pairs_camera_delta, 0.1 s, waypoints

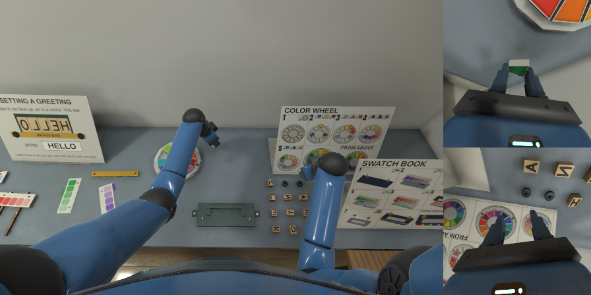R 338 97 822, 12 21 97, -95 30 5, 53. L -34 -30 943, 27 31 91, -60 -69 41, 36. Base. Head 0 57. Camera 848, 0 -54 -84

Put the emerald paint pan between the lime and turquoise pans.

R: position x=-1 y=-1 z=+0 | L: position x=-70 y=+3 z=-14 rotation rx=+1.6 ry=-11.2 rz=-8.2 grip=-10 | base forward=+0 left=+0 turn_left=+0.0 | head pan=+0.8 tilt=+0.2
